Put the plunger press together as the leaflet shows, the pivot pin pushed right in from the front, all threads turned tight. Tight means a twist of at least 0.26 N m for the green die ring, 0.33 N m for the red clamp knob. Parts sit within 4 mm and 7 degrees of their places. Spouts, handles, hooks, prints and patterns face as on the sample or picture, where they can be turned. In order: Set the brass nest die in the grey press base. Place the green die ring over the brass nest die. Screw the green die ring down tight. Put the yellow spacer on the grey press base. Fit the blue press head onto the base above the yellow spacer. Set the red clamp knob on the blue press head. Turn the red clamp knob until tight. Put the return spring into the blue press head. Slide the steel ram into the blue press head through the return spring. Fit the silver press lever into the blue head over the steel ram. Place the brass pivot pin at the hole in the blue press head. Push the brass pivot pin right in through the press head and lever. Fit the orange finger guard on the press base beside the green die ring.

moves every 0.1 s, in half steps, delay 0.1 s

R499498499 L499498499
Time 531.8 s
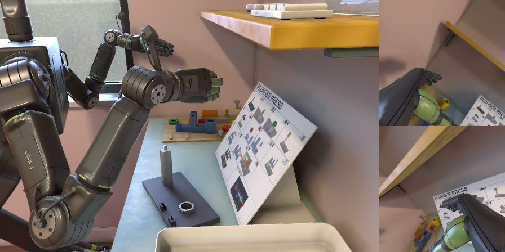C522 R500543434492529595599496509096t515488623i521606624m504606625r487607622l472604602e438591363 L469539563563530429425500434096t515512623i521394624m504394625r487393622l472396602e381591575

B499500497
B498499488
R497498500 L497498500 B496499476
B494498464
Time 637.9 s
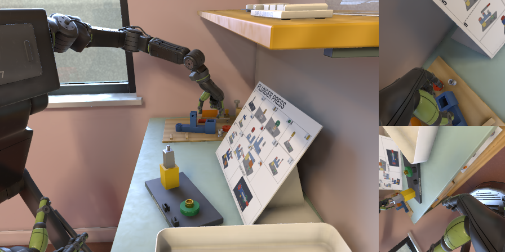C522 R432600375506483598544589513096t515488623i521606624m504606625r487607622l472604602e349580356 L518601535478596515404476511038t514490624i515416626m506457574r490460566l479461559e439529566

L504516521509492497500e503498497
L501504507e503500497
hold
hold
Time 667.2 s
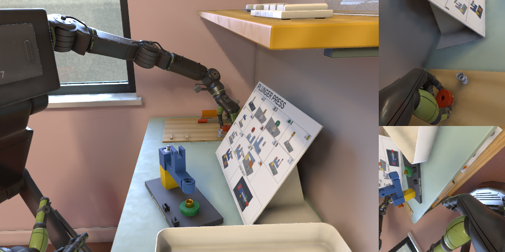C522 R432600375506483598544589513096t515488623i521606624m504606625r487607622l472604602e349580357 L536619543499600499431500572020t515479624i516431625m507457567r490460560l479460555e457541544

L496480496500498500500
L493462490500494500500m500500497l500499498
L488446479500488500500
L482434470500484500500m500499498r499499499l500499498
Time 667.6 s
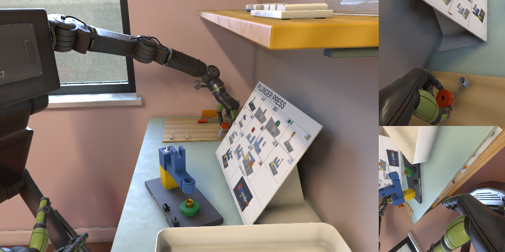C522 R432600375506483598544589513096t515488623i521606624m504606625r487607622l472604602e349580357 L535614541499600499429499570020t515479624i516431625m507456564r490459557l478459552e454536550

L475430457500482500500
L467428440499478499500
L462430426497474500500m500499500r500498499
L457434419499474501500
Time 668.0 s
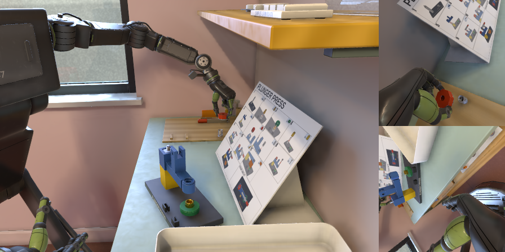C522 R432600375506483598544589513096t515488623i521606624m504606625r487607622l472604602e349580356 L530600531499600500419500559021t515479624i516431625m507456563r490458556l478458551e446524562

L453442414500474503500
L452450413500474500500
L453454412500474500500
L453458409500474500500
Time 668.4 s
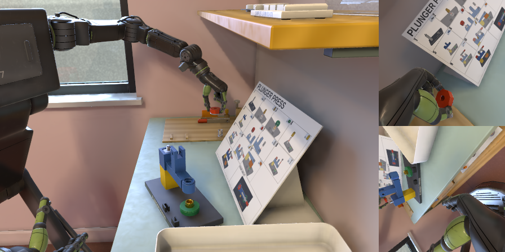C522 R432600375506483598544589513096t515488623i521606624m504606625r487607622l472604602e349580356 L520588513499600500409499542021t515479624i516431625m507455563r490457556l478458551e440519567

L452464407500474500500
L452468407499474501500
L452472407499472501500
L451476406500474500500
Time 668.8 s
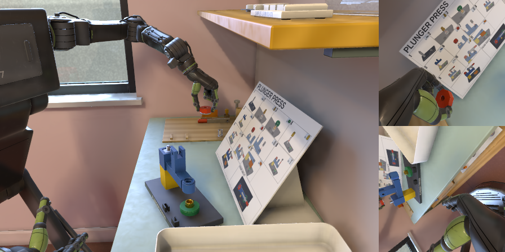C522 R432600375506483598544589513096t515488623i521606624m504606625r487607622l472604602e349580356 L510581494499600500403499523021t515479624i516431625m507455563r490457556l478458551e444519564

L449480404500474500500
L449484404500474500500
L449486404500474500500e565504415
L449490404499474501500e562502403
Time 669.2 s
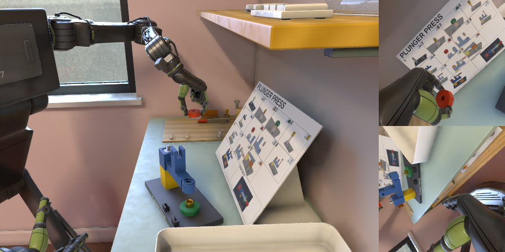C522 R432600375506483598544589513096t515488623i521606624m504606625r487607622l472604602e349580357 L500578473499600500400499504021t515479624i516431625m507455563r490457556l478458551e456520552

L451494406500474500500e558498391
L448498406501474501500e551500381
L449504407501474501500e541504376
L450512412500474500500t503479495
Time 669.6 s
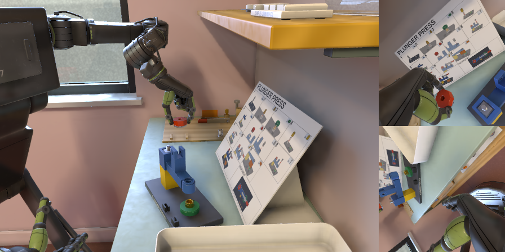C522 R432600374506483598544589513096t515488623i521606624m504606625r487607622l472604602e349579357 L489577452499600501401499485021t515479624i516431625m507455563r490457556l478458551e469520528

L459516426500480500500
L474520453500488500500
L486520480499492501500
L496510496
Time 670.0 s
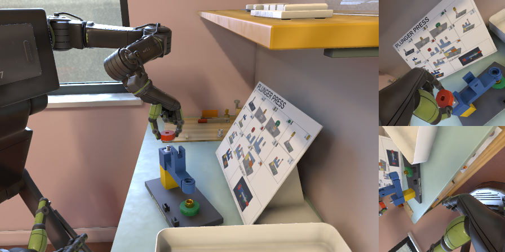C522 R432600374506483598544589513096t515488623i521606624m504606625r487607622l472604602e349580357 L482581439499600501404499472021t516479624i516431625m507455563r490457556l478458551e473524507

hold
hold
hold
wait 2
L500498506
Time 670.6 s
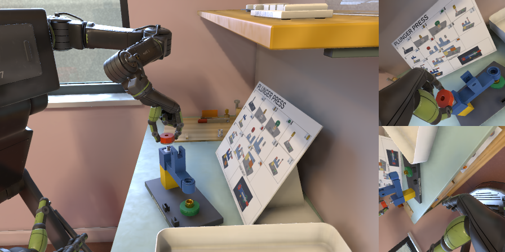C522 R432600374506483598544589513096t515488623i521606624m504606625r487607622l472604602e349580357 L482582438499600500404499471021t516479624i516431625m507455563r490457556l478458551e472525506

hold
L500500506
hold
L499498501
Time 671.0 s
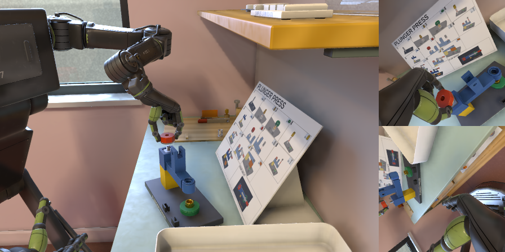C522 R432600374506483598544589513096t515488623i521606624m504606625r487607622l472604602e349580357 L482582439499600500404499471021t516479624i516431625m507455563r490457556l478458551e472526506

hold
L499500501
L500506503503500500500
L500510503
L500510503501500501500
